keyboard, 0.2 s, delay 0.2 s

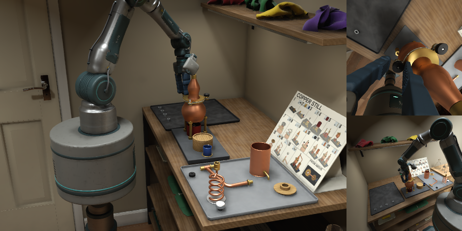R 53 597 1863, 9 99 -15, 56 -17 -81, 34. Base. Camera 825, -1 36 93, 100 2 0

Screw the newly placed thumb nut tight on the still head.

> a1 w1
